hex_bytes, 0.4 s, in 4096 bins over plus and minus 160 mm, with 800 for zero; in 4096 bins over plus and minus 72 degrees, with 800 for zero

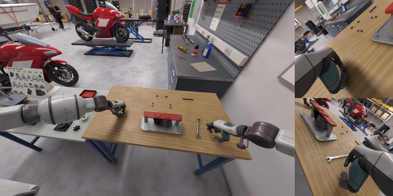R 435 627 294, 1 100 1, -36 0 93, 10, tips 24 36 133, 26 80 135, 9 55 93. L -218 668 504, 1 100 0, -44 1 -90, 0, tips 24 -42 133, 27 -69 136, 9 -54 88. Base. Camera 670, 0 70 72, 100 0 0

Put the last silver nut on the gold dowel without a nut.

7647548DA7FE7FF7BAE98800800800800800800800800800800800800800800800FFF80180080D8008008008018007C6800800800
